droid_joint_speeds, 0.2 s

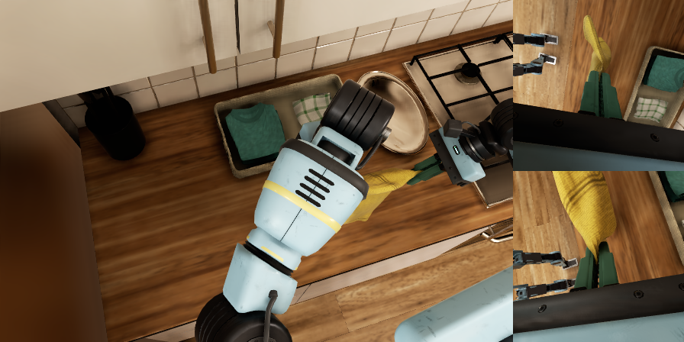R joints 97 36 -51 97 104 -87 -24, 491 -91 1196, 4 65 -76, 100 -6 -1, 4. L joints 149 18 -104 69 -61 113 -42, 489 158 1316, -1 21 -98, 100 0 0, 2. Torso joints 477. Base. Camera 265 317 1944, 40 -13 -91, -29 -96 1

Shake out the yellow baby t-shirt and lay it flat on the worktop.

[-0.36, 0.03, 0.04, 0.18, -0.12, 0.40, -0.07, 0.99, 0.00, -0.01, 0.00, -0.02, 0.00, 0.00, -0.01, 1.00, -0.001, 0.000, 0.000, 0.00]
